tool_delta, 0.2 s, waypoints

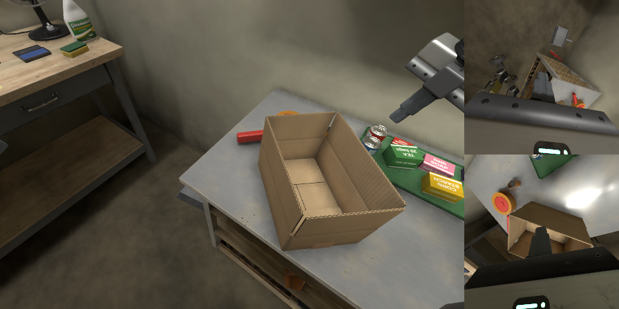R 312 250 307, -15 97 21, 57 26 -78, 0. L -388 250 230, 10 97 24, 39 -26 88, 0. Base. Head -6 50. Camera 1343, 0 77 64, 100 0 0

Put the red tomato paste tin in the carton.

R500500500 L500500500500500500501 B504500502 E501499
